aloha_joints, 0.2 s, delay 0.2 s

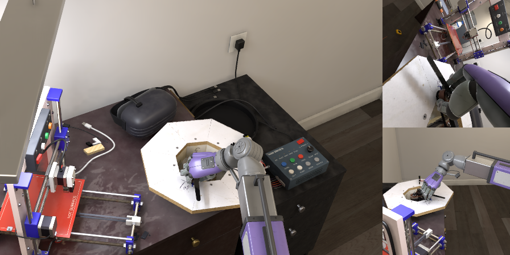R joints 27 97 108 -138 79 77, 679 -184 110, 39 -12 -91, 40 91 5, 23, tips 16 28 121, 21 66 123, 3 67 122, -13 61 119, -28 63 108. Torso joints 467. Camera -212 542 1441, 57 -44 -70, -54 -84 9
[0.477, 1.701, 0.108, -2.407, 1.379, 1.351, 0.24, 0.016, 0.028, 0.121, 0.021, 0.066, 0.123, 0.003, 0.067, 0.122, -0.013, 0.061, 0.119, -0.028, 0.063, 0.108, 0.467]

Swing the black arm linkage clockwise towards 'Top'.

[0.448, 1.694, 0.116, -2.400, 1.334, 1.382, 0.07, 0.013, 0.039, 0.118, 0.021, 0.060, 0.122, 0.004, 0.063, 0.121, -0.013, 0.060, 0.119, -0.028, 0.063, 0.108, 0.467]
